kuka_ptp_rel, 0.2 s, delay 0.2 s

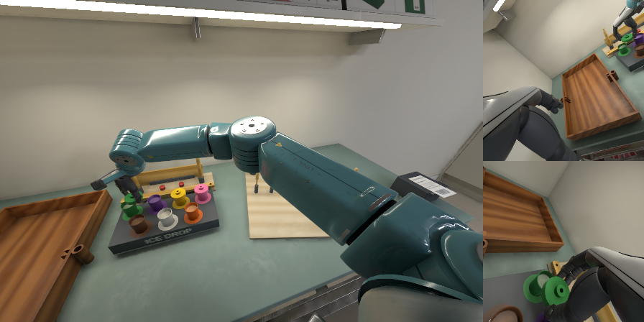R joints 107 9 -101 62 -105 55 -135, 678 -11 132, -1 0 -100, 96 28 -1, 44, tips 15 16 125, 24 75 125, 7 74 125. L joints 36 86 20 126 92 -99 35, 389 391 315, 0 0 -100, -100 0 0, 96, tips 15 12 123, 21 -106 124, 4 -106 125. Torso joints 231. Base. Head -38 33. Camera 170 -55 505, 66 -52 -54, -62 -79 0

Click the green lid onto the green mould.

R: PTP_REL {A1 -0.24, A2 -0.81, A3 0.11, A4 -1.27, A5 0.16, A6 -0.08, A7 -0.53}
R: GRIP(28.8)
R: SET_thumb({thumb_x -0.8, thumb_y 1.1, thumb_z -0.8})
L: PTP_REL {A1 0.00, A2 -0.09, A3 0.03, A4 -0.01, A5 -0.04, A6 -0.08, A7 -0.03}
